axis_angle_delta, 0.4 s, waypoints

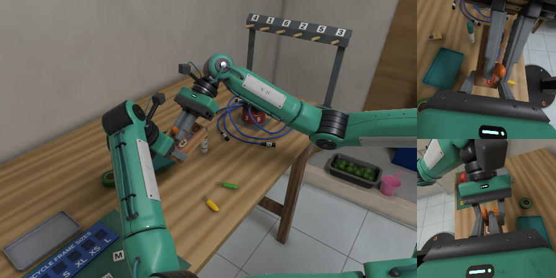R 694 144 210, -2 76 -65, 100 2 -1, 12. L 702 149 151, 2 -65 -76, -100 -2 -1, 49. Camera 181 558 648, 57 -59 -57, -72 -70 0

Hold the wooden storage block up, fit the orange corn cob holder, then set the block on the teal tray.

right position: 0.1 -0.9 2.0; rotation: 0.93 -0.05 -0.38 0.2; gripper: 0.0
left position: 0.0 0.0 0.0; rotation: -0.87 -0.18 0.46 0.1; gripper: 4.0
